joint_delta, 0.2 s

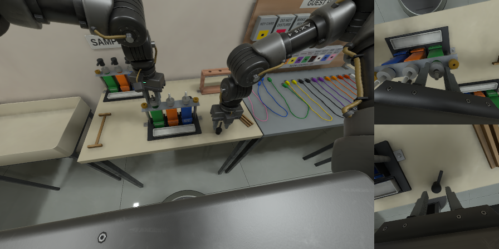R joints 118 27 -126 129 -57 6 8, 417 -207 857, 0 0 -100, -4 -100 0, 43. L joints 120 7 -114 95 -68 28 155, 517 69 956, 0 1 -100, 38 92 1, 35. Torso joints 630. Base. Camera 121 -11 1316, 58 -9 -81, -15 -99 0

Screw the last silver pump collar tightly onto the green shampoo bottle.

R501500501501500501501500 L507500490499511509499495 B500500500
